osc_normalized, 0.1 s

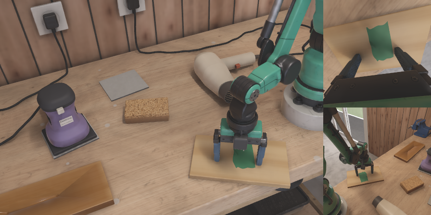R 250 70 24, 0 0 -100, -85 53 0, 76. Camera 534 471 582, -23 -72 -65, -93 36 -8

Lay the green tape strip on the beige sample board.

[-0.007, -0.020, 0.000, 0.000, 0.000, 0.052, -1.00]
